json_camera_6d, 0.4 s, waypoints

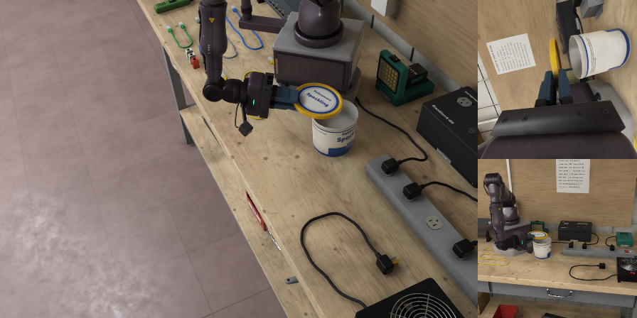R 123 -137 1113, 99 15 -6, -5 66 75, 8. Camera 908, -9 -67 -74
{"arm": {"position": [0.123, -0.137, 1.113], "rotation": [-0.152, 0.740, -0.655, -0.055, 0.655, 0.753], "gripper": 0.008}}

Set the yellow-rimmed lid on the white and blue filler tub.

{"arm": {"position": [0.168, -0.138, 1.112], "rotation": [-0.068, 0.744, -0.665, -0.083, 0.660, 0.747], "gripper": 0.000}}
